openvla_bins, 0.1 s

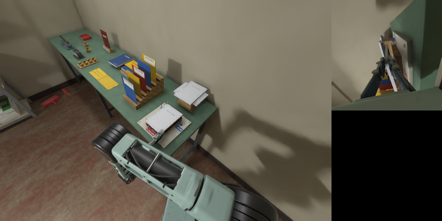R -27 142 789, 59 -64 50, 5 64 77, 12. Base. Head 16 50. Camera 759, 0 -64 -77

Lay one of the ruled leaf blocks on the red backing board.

128 128 128 128 128 128 0 128 128 128 128 128
